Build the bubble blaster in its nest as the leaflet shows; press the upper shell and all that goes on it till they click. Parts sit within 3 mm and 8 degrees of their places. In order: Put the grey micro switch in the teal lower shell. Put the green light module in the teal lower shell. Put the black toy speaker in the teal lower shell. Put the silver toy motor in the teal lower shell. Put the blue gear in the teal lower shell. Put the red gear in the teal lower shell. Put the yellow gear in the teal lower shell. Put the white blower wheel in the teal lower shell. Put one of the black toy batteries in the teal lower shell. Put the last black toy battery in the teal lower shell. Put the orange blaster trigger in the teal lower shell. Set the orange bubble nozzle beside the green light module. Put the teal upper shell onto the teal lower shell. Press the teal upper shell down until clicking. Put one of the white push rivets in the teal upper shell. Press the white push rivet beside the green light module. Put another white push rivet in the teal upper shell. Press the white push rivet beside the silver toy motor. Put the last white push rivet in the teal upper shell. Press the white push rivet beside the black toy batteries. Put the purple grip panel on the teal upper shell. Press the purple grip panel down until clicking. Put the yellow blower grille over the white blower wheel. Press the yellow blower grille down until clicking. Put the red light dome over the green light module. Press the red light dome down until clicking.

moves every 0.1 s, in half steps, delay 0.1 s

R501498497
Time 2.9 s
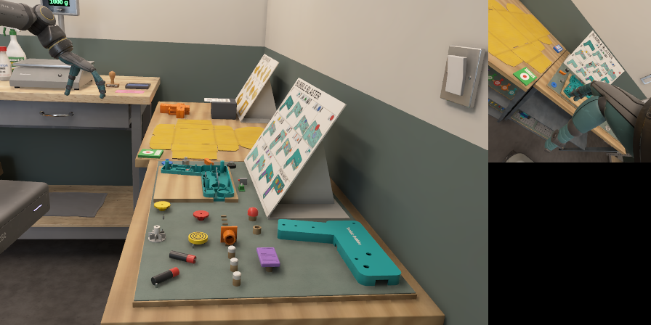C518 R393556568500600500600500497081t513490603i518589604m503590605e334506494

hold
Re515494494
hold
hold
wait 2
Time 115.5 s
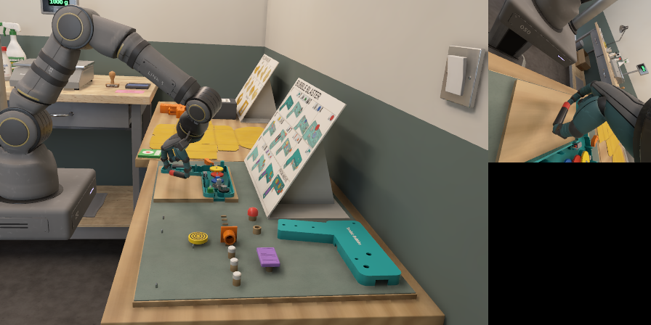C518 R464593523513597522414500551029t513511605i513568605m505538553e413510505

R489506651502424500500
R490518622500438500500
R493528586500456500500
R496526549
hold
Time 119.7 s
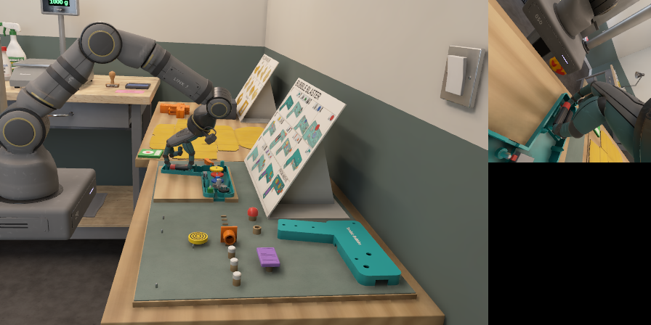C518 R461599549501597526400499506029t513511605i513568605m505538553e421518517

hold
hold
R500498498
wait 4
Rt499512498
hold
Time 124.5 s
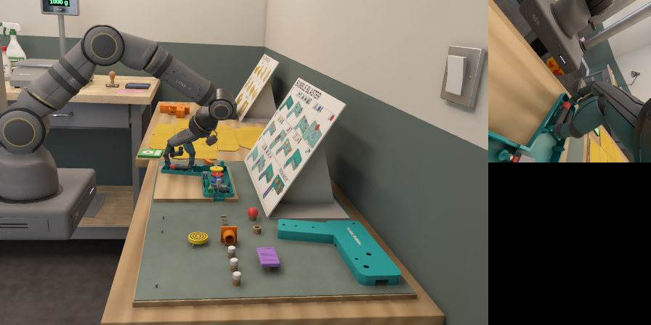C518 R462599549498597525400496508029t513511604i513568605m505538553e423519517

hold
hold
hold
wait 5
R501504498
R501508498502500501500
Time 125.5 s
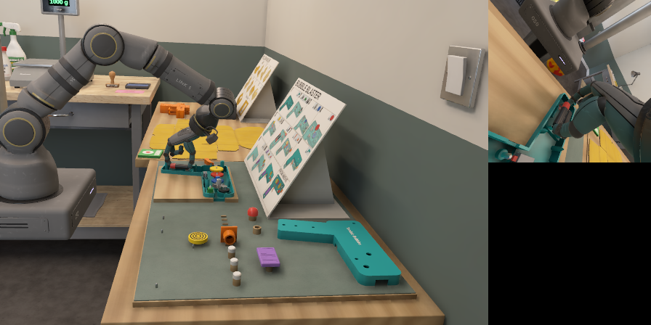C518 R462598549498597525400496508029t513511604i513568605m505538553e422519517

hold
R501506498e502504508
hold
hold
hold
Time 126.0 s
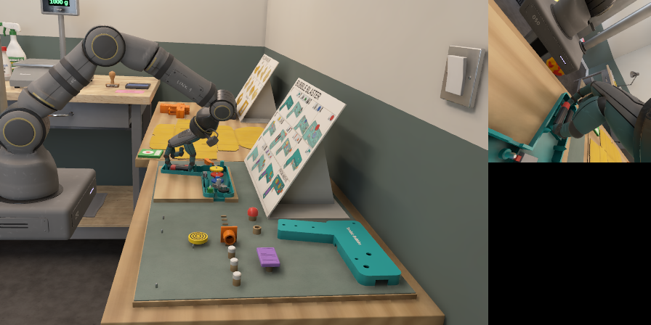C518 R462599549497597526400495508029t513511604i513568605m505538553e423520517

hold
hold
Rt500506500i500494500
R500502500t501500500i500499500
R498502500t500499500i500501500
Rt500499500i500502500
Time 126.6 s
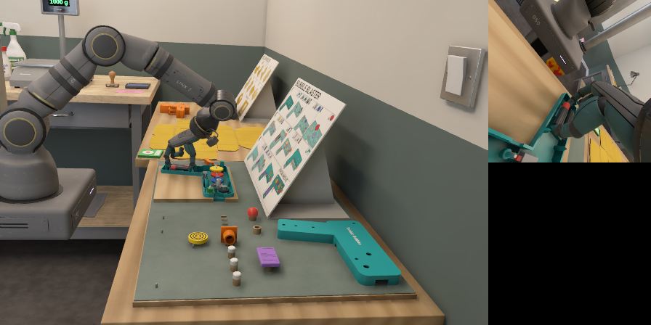C518 R462599549497597526400495508031t513510605i513569605m505538553e423520518

Rt500498500i500502500
R500496498t500498500i500503500
R500472498t500497500
R500446500500504500500t501500500i500497500m500499509
R505428511498524499500i500490500
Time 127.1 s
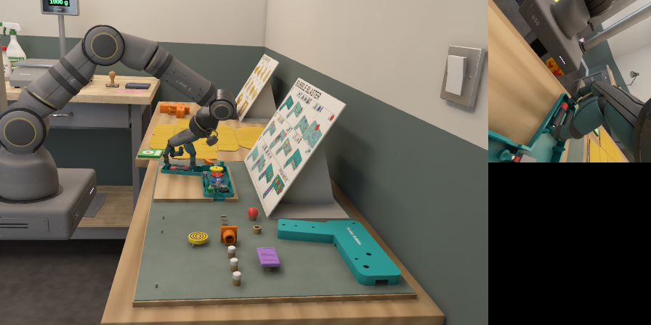C518 R462598549497597526400495508035t512507605i513572605m505537553e423519518

R510428524493548498500i500488500
R518448537489576499500t500502500i500497500
R522472546487594499500t500509500i501497500
R523490552488604501500t500502500i500497500
R526498553488608501500t500505500i500495500
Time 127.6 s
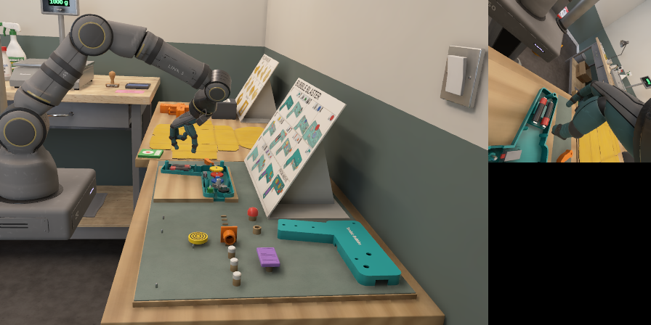C518 R464588554507598519411498545025t513512605i513562605m505537562e417514516

R526500555488610503500t500504500
R528502555489610505500
R528502555489610507500t500505500
R528502555490610509500t500505500
R530502554490610509500t500505500
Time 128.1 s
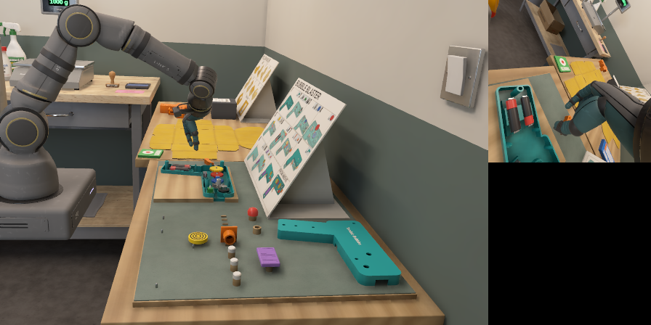C518 R470588565513599502463503593018t513517605i513558606m505537562e410510516

R530502554492610510500i500496499
R530502554495610512500i499500500
R530502552497612513500i500501500e475500541
R530502552499610513500t499500500
R529504550501604512500
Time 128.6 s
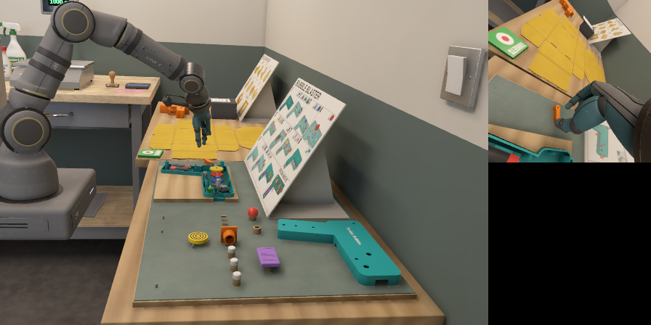C518 R475589575502600491533508594014t513521605i513558605m505537562e404508521

R525514541502584508500
R518524529501562506500
R510524516
R506516507500518502500
hold
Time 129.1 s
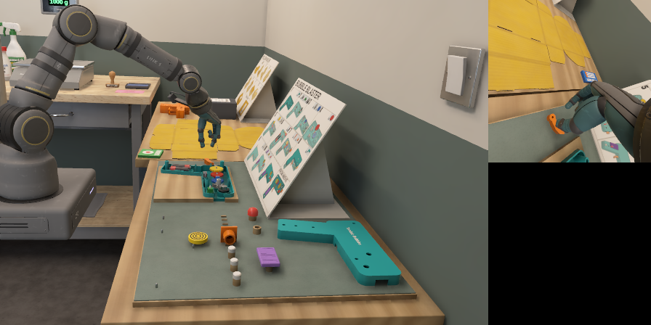C518 R478592581492599492572511569014t513521605i513558605m505537562e402511530

hold
hold
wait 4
R499518496500502500500
R496536493500504500500
R496550493
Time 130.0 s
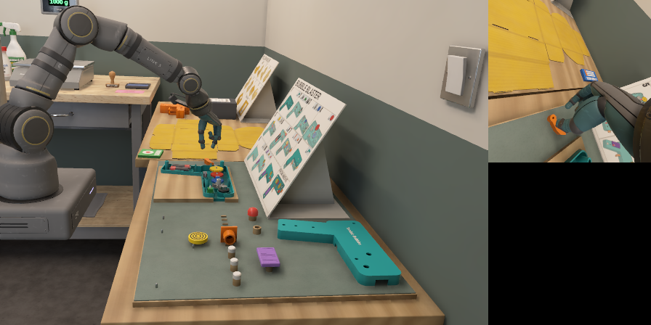C518 R478594581492599493573511567014t513521605i513558605m505537562e402511531

R497552495
R499542496
R499530496t500504500i500497500
R500518498t500506500i500495500
R501510498
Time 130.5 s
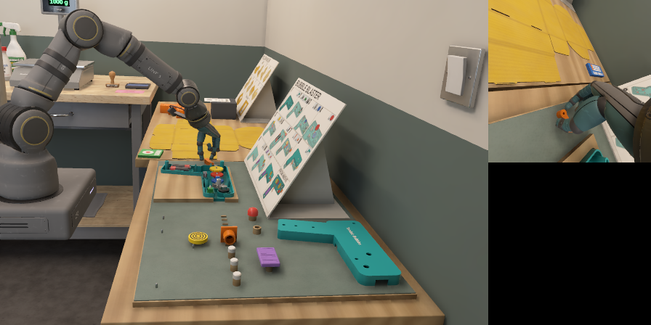C518 R478602581492599493574511566012t513522605i513557605m505537562e405513532

Rt500505500i500495500
Rt500505500i500495500
Rt500505500i500495500
Rt500501500i500498500
Rt500506498i501494498
Rt501511496i502489496m500500497
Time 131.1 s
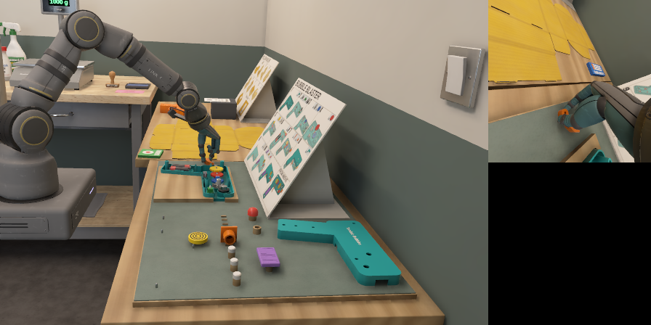C518 R478603581492599493574511566003t513528605i513551606m505537562e405513532

Rt501514495i502487495
hold
R500496498t501514495i502486495m500500497
R500476498500502500500
R500454492500510500500m500500497
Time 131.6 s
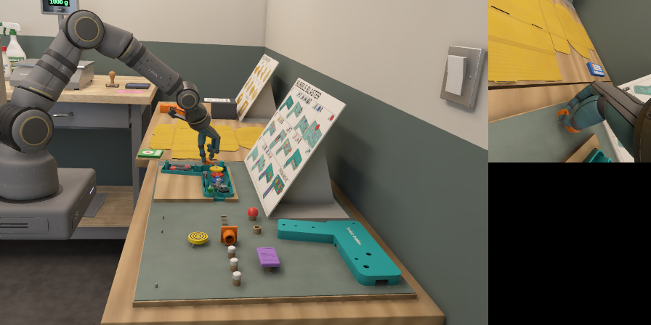C518 R478603581492599493574511566001t513530604i513550605m505537559e405513532

R503448470502536500500
R503458448502564500500m500500498
R504472427501588498500
R504482417500600498500m500500498e430502542
R505486412500608498500
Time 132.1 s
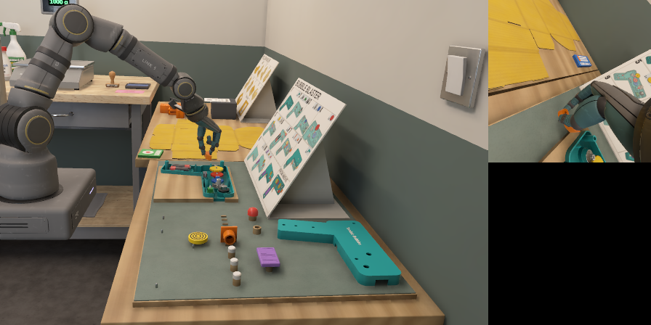C518 R478596575490599496589510545001t512530604i513550605m506537555e398510533

R506488410499610496500
R506488410499612496500m500501498
R506488410499612496500
R506488410497612497500
R505488412497612497500
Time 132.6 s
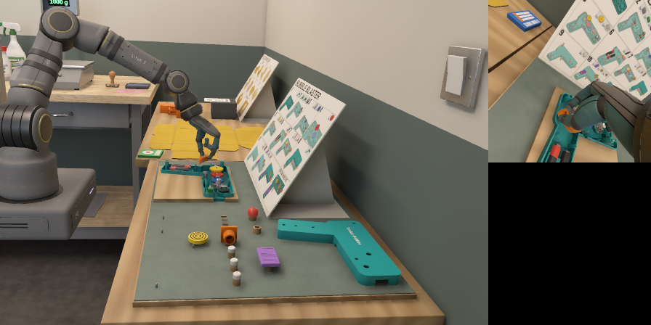C518 R479594559491600503597510477002t512530604i513550605m506538553e387514543

R505488412497610497500
R504492417497604497500
R503506431498584499500
R502520450498560500500
R501522471498536500500
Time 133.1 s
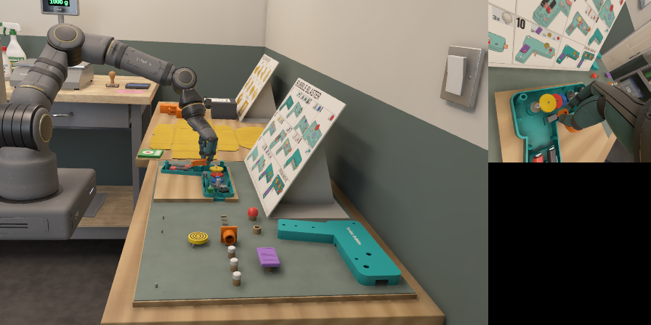C518 R480593543496600506559508420002t512530604i513550605m506538552e388524554

hold
hold
hold
hold
R501500498
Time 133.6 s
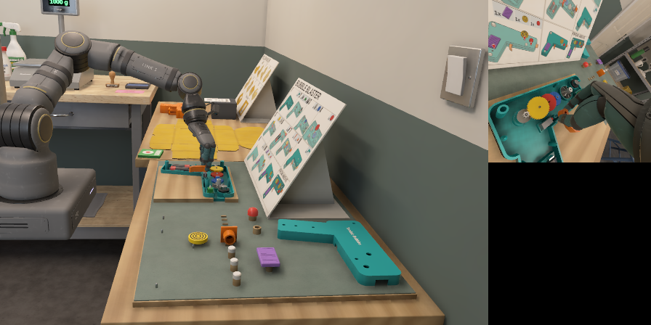C518 R480596539497600506545507411002t512530604i513550605m506538552e391528556

hold
hold
hold
R500506498
R500510498
R500512498
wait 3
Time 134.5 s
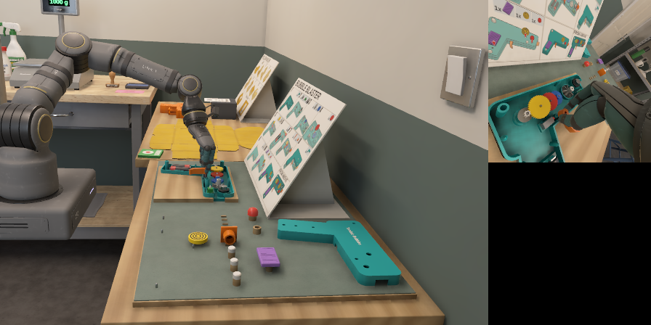C518 R480597539497600506546507411002t512530604i513550605m506538552e391528556

hold
hold
hold
R500504500t502513496
R500508500
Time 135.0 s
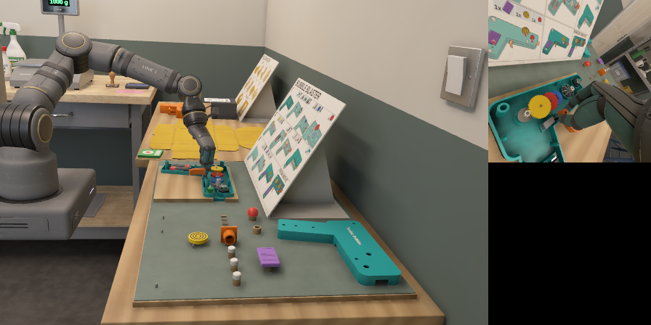C518 R480597539497600506546507411002t512530604i513550605m506538552e391528556

R500514500
R501514498t502510497i502489496
R501512498t500503499i500496499
R501508498t500499500i500501500
Ri500501500
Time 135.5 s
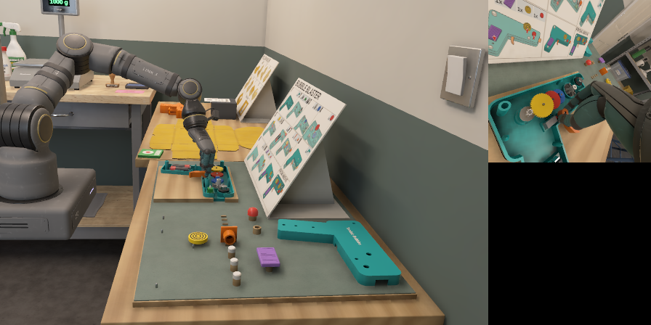C518 R480600539497600506546507411003t513529605i513550606m506538552e392529557

Rt500498500i500502500
Rt500497500i500502500
R500500498t500496500i500503500
R500486498t500496500e497502503
R500466498t500496500
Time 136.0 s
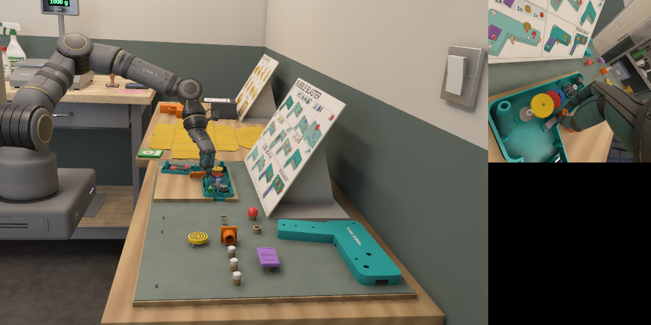C518 R480600539497600506545507411007t513526604i513554606m506538552e392529557

R501444498m500499502
R501428498t500499500m500499506
R501430498t500501500m500498506
R502440500t500501500m500500503
R500460498m500500502
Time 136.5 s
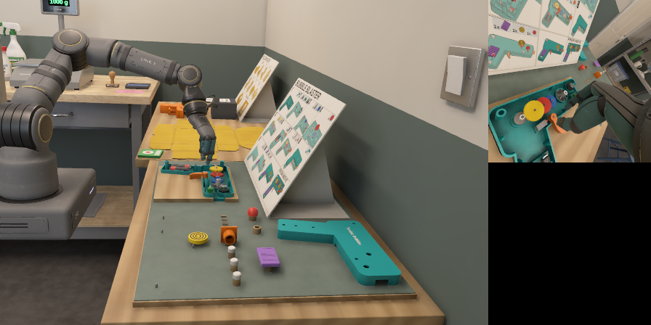C518 R480589539497600506546507411009t513524604i513555606m506536558e390527555

Rm500500502
hold
Rm500500502
hold
Rm500500502
B500499500
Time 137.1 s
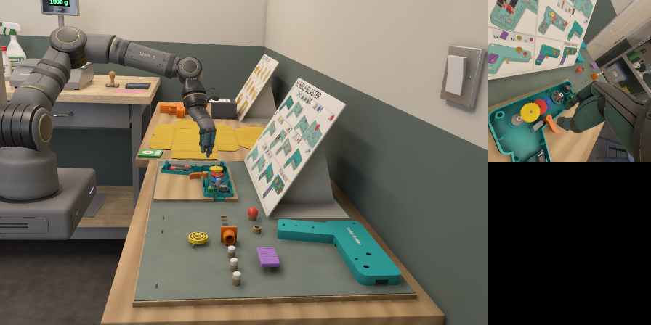C518 R480585539497600506546507411009t513524604i513555606m506536561e390525554

B501493500
R501500498 B503482500
B506468500
B509455500
B511445501
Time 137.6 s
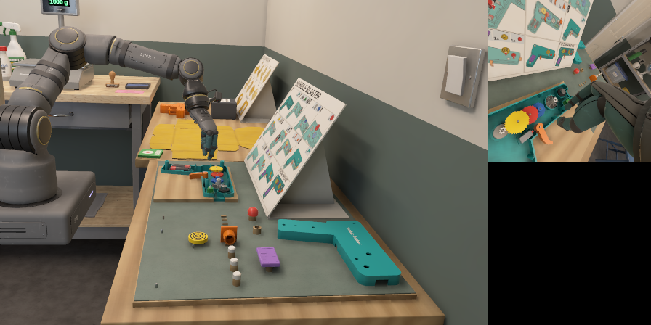C518 R482585531497600506546507411009t513524604i513555606m506536562e391525548

B512439501
B512435500
B512434500
B512437500
B512443501
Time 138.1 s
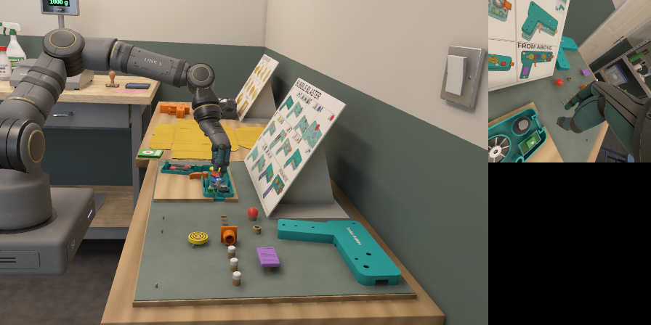C518 R492585500497600506546507411009t513524604i513555606m506536562e400525518

B510451500
B507461500
B505474500
B502488501
hold
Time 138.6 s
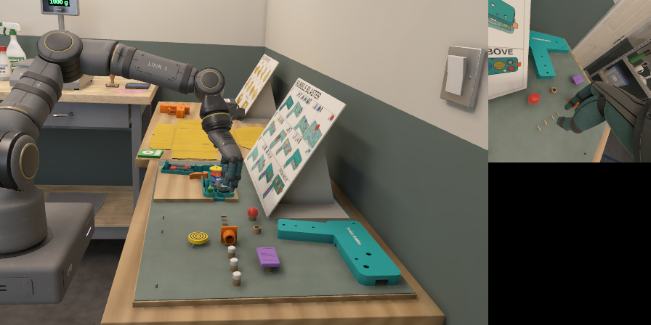C518 R498585479497600506546507411009t513524604i513555606m506536562e407525495

hold
hold
hold
R508486490500490500500t500498500i500502499
R515476484500476500500t500492500i500507499
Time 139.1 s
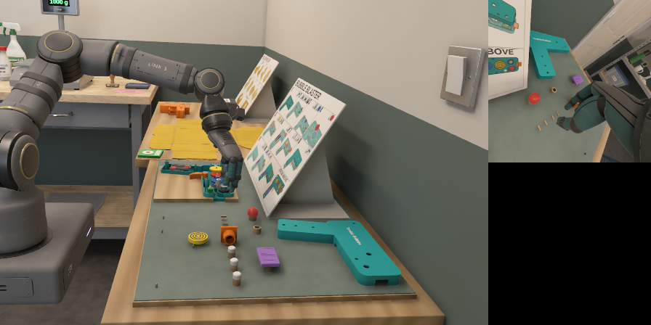C518 R498586480497600506546507411009t513524604i513555606m506536562e407525495

R527478467498452499500t500488500i500511500
R537490452497428497500
R538500439497410497500
R534506432497402495500t500498500
R517508428497398495500
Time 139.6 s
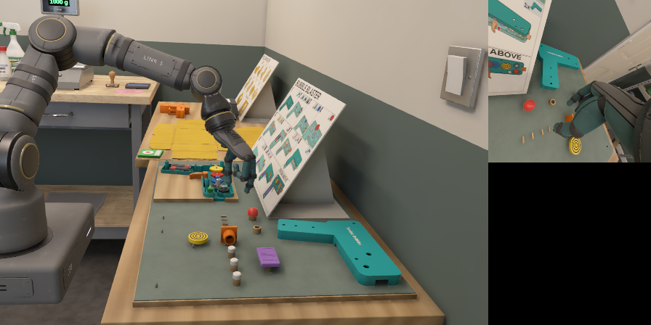C518 R503583473496600504576506435026t513513604i513566605m506536562e407518488

R502508427498398492500
R482506426498398492500
R468508430500404494500
R468518444500422494500
R476526461501446496500
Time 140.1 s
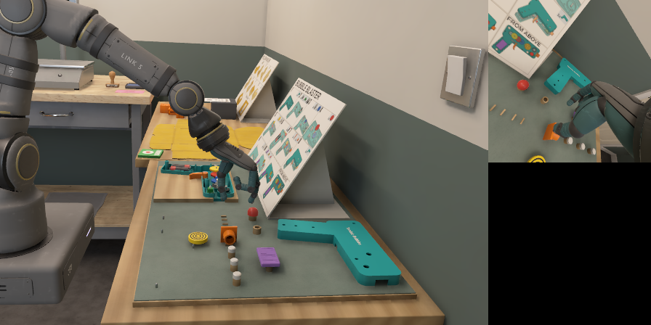C518 R502585459498600501600502495026t513512604i513566605m506536562e407503458

R486522477499468496500
hold
hold
hold
R502502500
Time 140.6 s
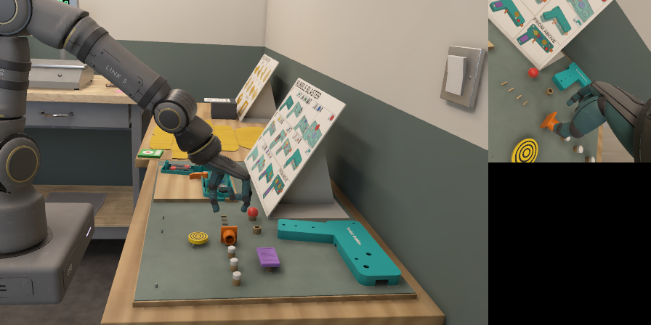C518 R500588455500600500599500514026t513512604i513566605m506536562e407501448

hold
hold
hold
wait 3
R500522500
R500544498502502500500
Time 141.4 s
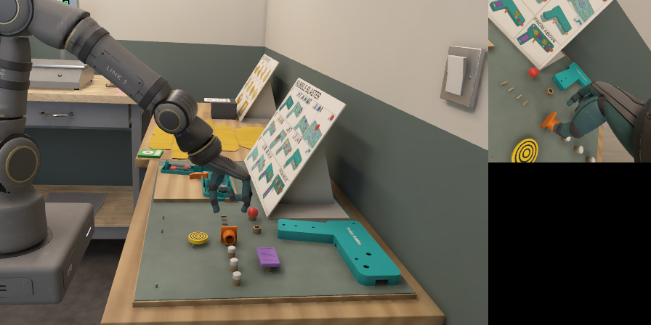C518 R500588455500600500599500514026t513512604i513566605m506536562e407502449

R500558498
R499560496
R499548496
R500536498t500503500i500497500
R500522498t500506500i500495500
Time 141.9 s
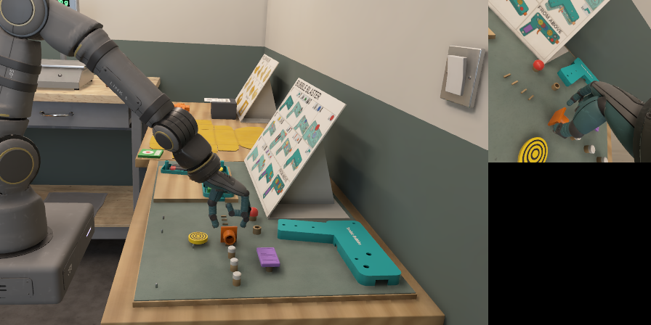C518 R500597455500600501599500513026t513512604i513566605m506536562e412503453

R500512500i500495500
Rt500505500i500495500
Rt500504500i500495500
Rt500501500i500499500
Rt501507498i501492498
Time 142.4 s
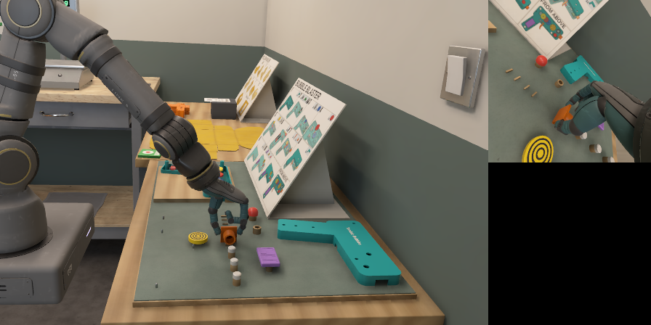C518 R499600455500600501599500513018t513518605i513560606m506536562e414503453

Rt501515496i502484495m500500498
Rt502521494i503479493m500500497
hold
Rt502521494i502480494m500500497
R501496498m500500497
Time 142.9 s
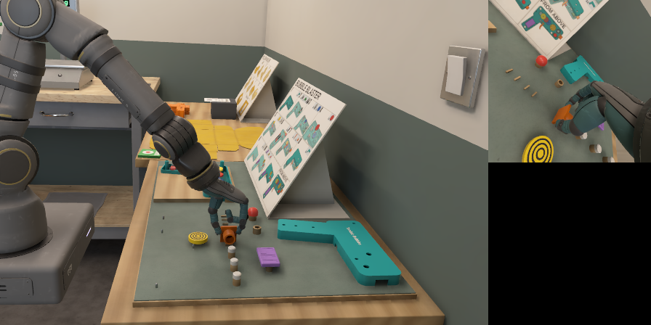C518 R499600455500600501599500513015t513519604i514558605m506536559e414503453

R502478500
R500456502m500500497
R499436513498500500500
R496428526494500501500
R493444562486500501500m500501498e459494510
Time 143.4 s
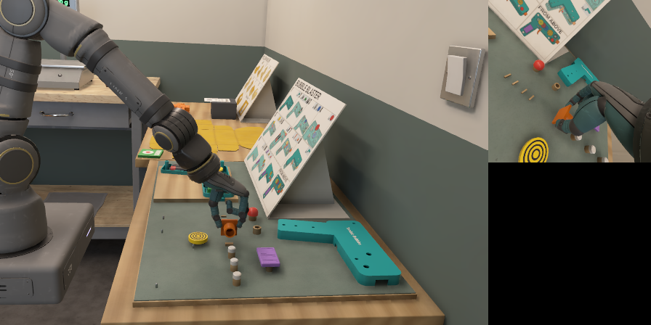C518 R499595456500600501599500513015t513520604i513558605m506536555e410502452

R488464600476500502500e465506566
R482486636466500502500e465524626
R482496659461500501500
R478504668459500502500
R479510670459500502500
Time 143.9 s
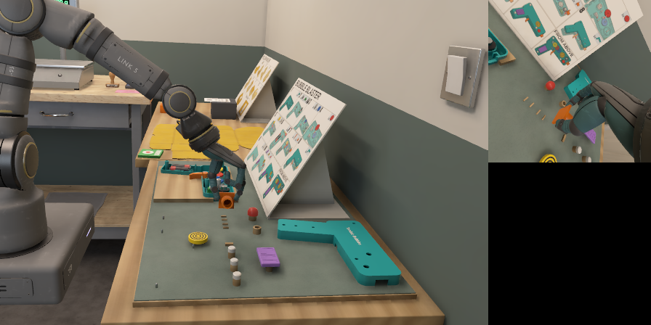C518 R497588473499599486599503513016t513520604i513558605m506537553e403504464

R478514668462498503500
R477516664462498503500
R480526635470498503500
R485536598478500501500
R491534556488500501500
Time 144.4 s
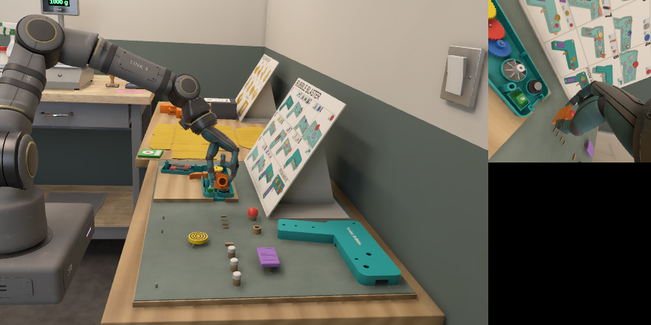C518 R493590504498592461599508512016t513520604i513558605m506537553e398520491

R496522526494500501500
hold
hold
hold
hold
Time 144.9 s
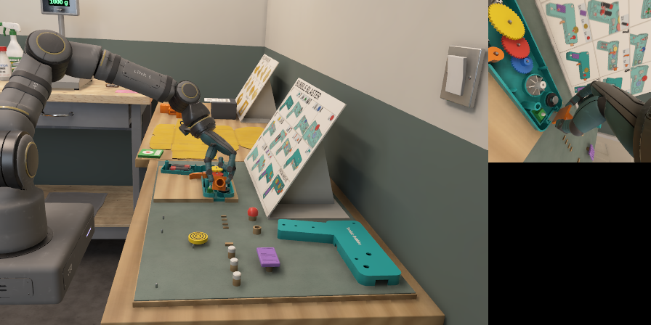C518 R491594511497589455599509512016t513520604i513558605m506537553e399525496

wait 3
R502502500
R502506500500498500500t500521494m500501499
R500508500
R500508500500496500500
R500508500500492500500
R499506502500490500500
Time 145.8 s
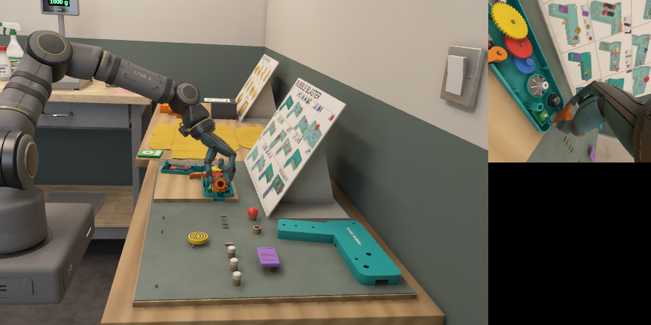C518 R491595512497589455599509513016t511520604i513558605m506538552e399525496

R499504504500490500500
R499502504500492500500t503520494
R503502503502496501500
R504500499507498502500
R505498495515498502500
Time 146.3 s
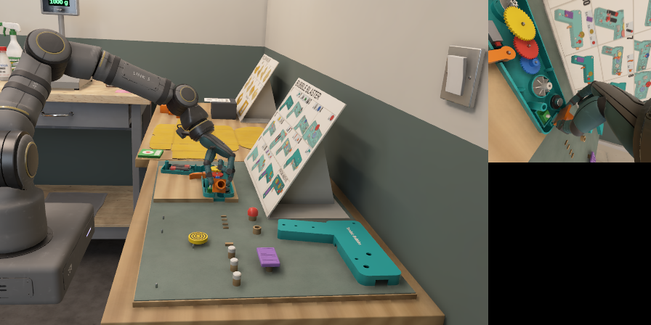C518 R491596512500589455598510518016t511520604i513558605m506538552e399525495

R504496491526498504500
R503498487532498502500
R502498485533500500500
R501498487528504497500
R500500490519508495500
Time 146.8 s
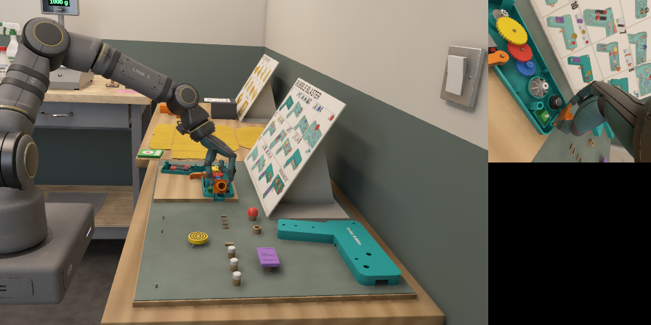C518 R492596511499596471598508521016t511520604i513558605m506538552e400519490

R500500494513516495500
R501500496512524497500t504521494
R500500494516522498500
R501498489522516499500
R499500488526506498500
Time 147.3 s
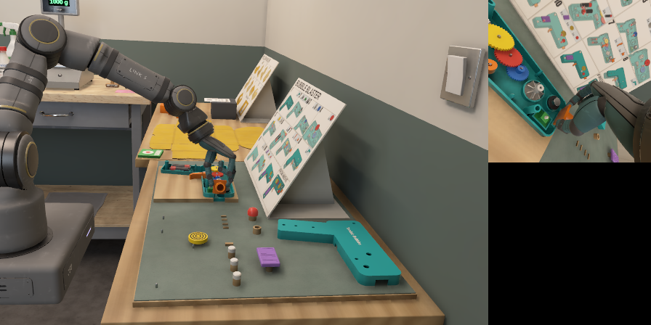C518 R492596511498598481599504510016t512520604i513558605m506538552e399518489

R499500486528500497500
R499502488524494498500
R499502488522492499500
hold
hold
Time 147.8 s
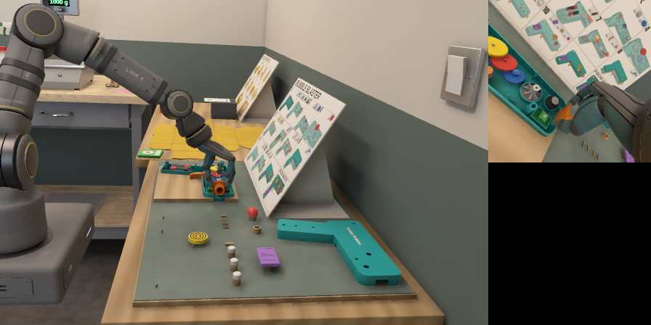C518 R491597509500600498599501512016t513520604i513558605m506538552e401513482

R501500496504498499500
hold
hold
hold
hold
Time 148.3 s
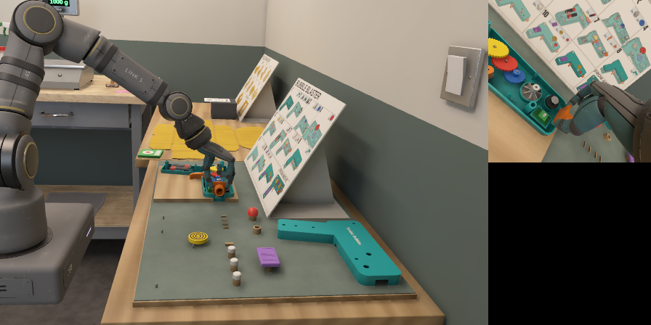C518 R491597509500600500599500513016t513520604i512558605m506538552e402511479

R502504500
R502508500
R500512500
R500512498t501516496i503484496
R500510498t500505499i501495499
R501508498t500499500i499500500
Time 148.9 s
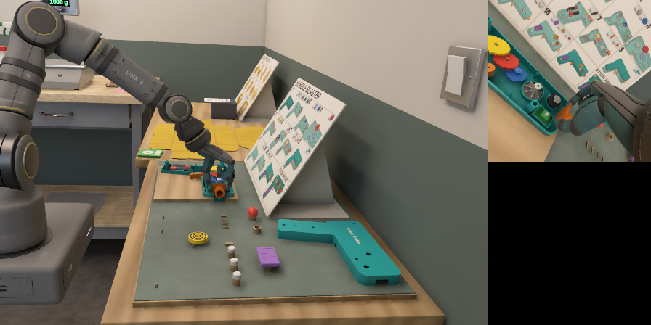C518 R491598509500600500599500513016t513520604i513559605m506538552e402511480

Rt500499500i499501500
Rt500498500i499501500
R500500498t500498500i500502500
R500498498t500497500i500503500
R500494498
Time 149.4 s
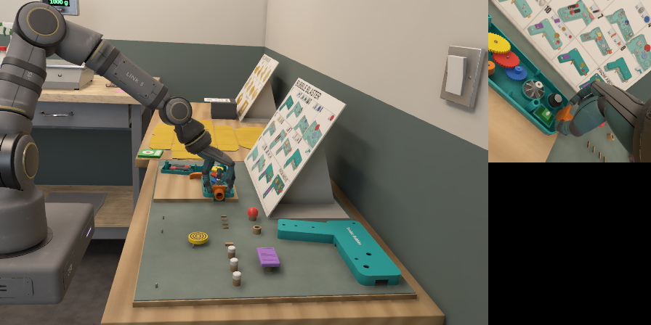C518 R491599509500600500599500513021t513516604i512561605m506538552e403512480

R501488498t500499500m500499504
R504466491m500499505
R509444479t500498500i501502500m500500505
R524444440500500498500t500493500i501508500m499500505
R543458399t500487500i500513500m499500505
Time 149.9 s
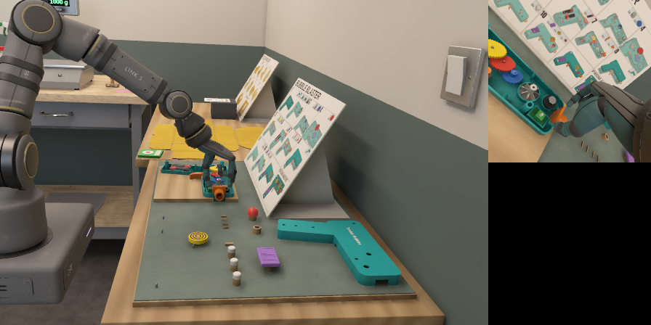C518 R492594508500600500599500513024t513514604i513565606m506537557e402510478

R564478369501500496500t500483500i500516500m500499504
R580488358t500482499i500517498
R595492361501500496500t500486499i500513498
R609494368501500496500
R624494378500500494500
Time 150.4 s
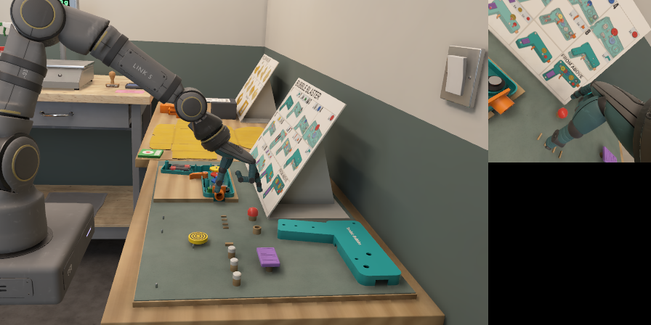C518 R505590484502600501599498513059t512491604i513588604m505536562e410506466

R635494388e602532479
R644496400501502496500
R649496411
R653498421501502496500
R656498424501500496500
